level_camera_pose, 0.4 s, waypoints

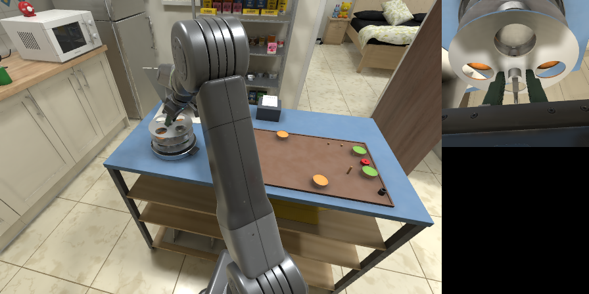R -206 479 706, -44 87 22, -45 0 -89, 31. Base. Camera 616, 0 66 75, 100 0 0
R449620427456587522455500411031 B500500500

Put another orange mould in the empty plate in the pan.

R450617426456587521457500410032
